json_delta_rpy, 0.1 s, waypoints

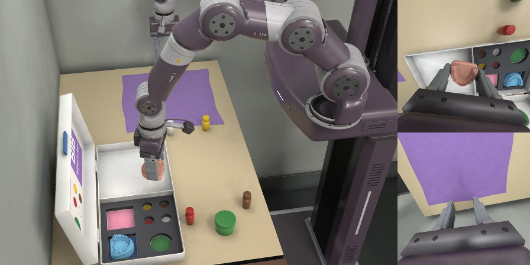R 397 -399 111, 1 0 -100, 100 -2 1, 44. L 483 112 101, 0 0 -100, 30 95 0, 61. Base. Camera 530 1082 1088, -12 -73 -67, -99 16 0

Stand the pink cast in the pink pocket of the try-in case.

{"right": {"position": {"x": 0.1, "y": -0.1, "z": 0.2}, "rotation": {"roll": -0.2, "pitch": 0.0, "yaw": 0.8}}, "left": {"position": {"x": 42.9, "y": 38.9, "z": 0.1}, "rotation": {"roll": 0.4, "pitch": -0.5, "yaw": 6.0}, "grip": 0.60}, "base": {"forward": 0.0, "left": 0.1, "turn_left": 0.0}}
